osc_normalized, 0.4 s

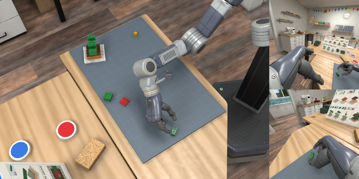R 611 -144 64, -19 64 -74, 96 29 0, 26, tips 15 19 124, 15 75 126, 6 43 74, -10 40 66, -22 39 59. L 427 105 286, 51 -57 -64, -85 -42 -30, 96, tips 15 12 123, 21 -106 124, 4 -106 125, -13 -107 122, -28 -104 102. Base. Camera 1055 90 1125, -39 -35 -85, -63 78 -4

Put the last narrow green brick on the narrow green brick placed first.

[0.016, 0.058, -0.033, 0.008, 0.006, 0.021, 0.46, 0.000, 0.000, 0.000, 0.000, 0.000, 0.000, 0.000, 0.000, 0.000, 0.000, 0.000, 0.000, 0.000, 0.000, 0.000, 0.000, 0.000, 0.000, 0.000, 0.000, 0.000, -1.00, 0.000, 0.000, 0.000, 0.000, 0.000, 0.000, 0.000, 0.000, 0.000, 0.000, 0.000, 0.000, 0.000, 0.000, 0.000, 0.000, 0.000, 0.000]
